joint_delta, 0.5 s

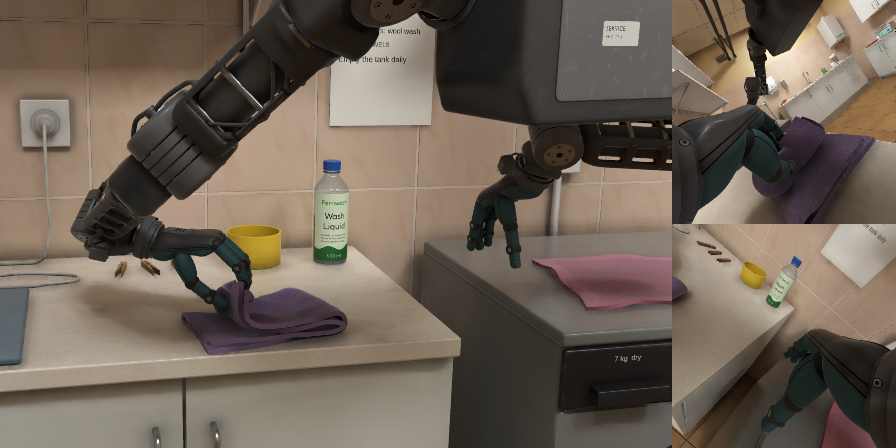R joints -1 55 -46 138 -1 -78 71, 346 -189 97, 1 0 -100, 100 -9 1, 95, tips 15 -8 124, 21 102 125, 4 102 125, -12 103 121. L joints 44 24 -48 36 109 -110 -124, 454 214 47, -34 -45 -82, 49 66 -57, 18, tips 18 -32 123, 21 -70 125, 4 -61 125, -13 -64 122. Torso joints 476. Base. Camera -762 771 463, 83 -50 -22, -51 -86 3

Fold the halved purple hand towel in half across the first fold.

R500500500500500500500501t500501500i500500500m500500500r500499500 L505499500487497494491529t497516501i500492500m500483500r501486499 B500500500
